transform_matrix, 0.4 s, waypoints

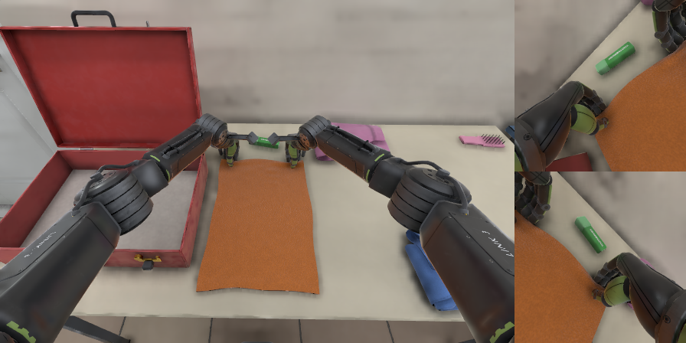R 682 -113 16, -5 1 -100, 99 15 -4, 13, tips 14 31 125, 21 59 126, 4 59 126, -13 58 122, -28 60 110. L 688 84 15, -5 1 -100, -98 18 5, 14, tips 14 -32 125, 21 -61 125, 4 -59 125, -12 -59 122, -27 -60 110. Base. Head 0 48. Camera 101 0 610, 67 0 -74, 0 -100 0
right matrix: -0.146 0.988 -0.045 0.682 0.989 0.146 0.006 -0.113 0.012 -0.044 -0.999 0.016; gripper: 0.013; thumb: 0.014 0.031 0.125; index: 0.021 0.059 0.126; middle: 0.004 0.059 0.126; ring: -0.013 0.058 0.122; little: -0.028 0.060 0.110
left matrix: -0.178 -0.983 -0.050 0.688 -0.984 0.178 0.008 0.084 0.001 0.051 -0.999 0.015; gripper: 0.014; thumb: 0.014 -0.032 0.125; index: 0.021 -0.061 0.125; middle: 0.004 -0.059 0.125; ring: -0.012 -0.059 0.122; little: -0.027 -0.060 0.110
base: 0.000 0.000 0.000
head: 0.001 0.837

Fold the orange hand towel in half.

right matrix: -0.145 0.988 -0.046 0.677 0.989 0.145 0.005 -0.113 0.012 -0.045 -0.999 0.011; gripper: 0.000; thumb: 0.015 0.040 0.124; index: 0.021 0.050 0.125; middle: 0.004 0.049 0.125; ring: -0.013 0.048 0.122; little: -0.028 0.050 0.110
left matrix: -0.179 -0.983 -0.053 0.683 -0.984 0.178 0.010 0.084 0.000 0.054 -0.999 0.011; gripper: 0.000; thumb: 0.015 -0.041 0.124; index: 0.021 -0.053 0.126; middle: 0.004 -0.051 0.125; ring: -0.012 -0.051 0.122; little: -0.028 -0.050 0.110
